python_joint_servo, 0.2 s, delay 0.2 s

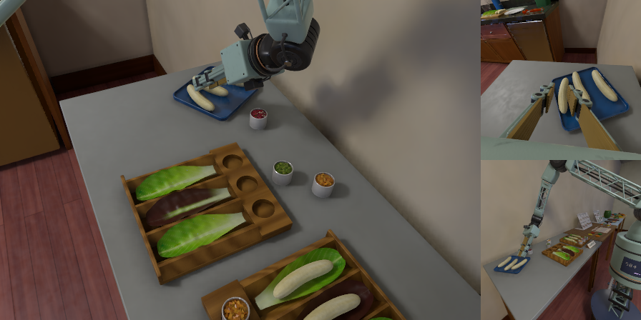R joints 71 57 97 67 55 51, 532 -679 94, 71 27 -65, 15 -96 -24, 36. Torso joints 232. Base. Camera -254 -346 689, 60 -34 -73, -46 -89 4
arm.servo_j([1.243, 0.991, 1.696, 1.178, 0.961, 0.891])
arm.gripper.move(0.036)
torso.move(0.232)
base.move(0.000, 0.000, 0.000)

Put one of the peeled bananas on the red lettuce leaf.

arm.servo_j([1.218, 1.027, 1.679, 1.211, 0.947, 0.872])
